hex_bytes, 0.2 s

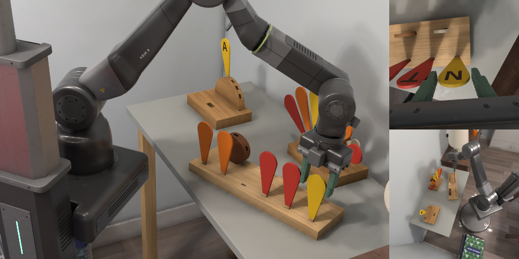R 294 798 1114, -6 100 6, 72 8 -69, 58. Base. Camera 934, 1 51 86, 100 -1 0

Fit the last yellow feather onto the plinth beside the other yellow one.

7FD7F67FE80C807800D56800800800
